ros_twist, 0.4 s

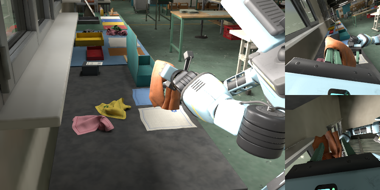R 497 -101 226, 8 100 0, -100 8 0, 56. L 533 -24 366, 33 -94 -9, -82 -24 -51, 2. Base. Camera 553 1015 710, 6 -92 -40, -100 -7 2

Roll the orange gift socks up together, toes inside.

right_twist: {linear: {x: 0.005, y: 0.080, z: 0.000}, angular: {x: 0.00, y: 0.00, z: 0.00}}
right_gripper: {position: 0.056}
left_twist: {linear: {x: 0.000, y: 0.000, z: 0.000}, angular: {x: 0.00, y: 0.00, z: 0.00}}
left_gripper: {position: 0.000}
cmd_vel: {linear: {x: 0.000, y: 0.000}, angular: {z: 0.000}}
